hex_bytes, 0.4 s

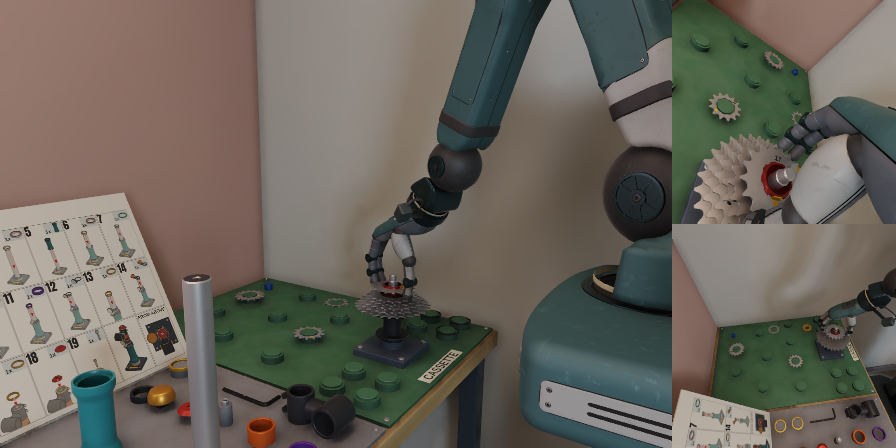R 90 284 873, -2 100 1, -54 -2 84, 67, tips 15 4 124, 21 86 125, 4 86 125. Base. Camera 405, 0 20 98, 100 1 0

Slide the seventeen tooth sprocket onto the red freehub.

8008008308008008007418107ED7FC7F880E800800800800800800800
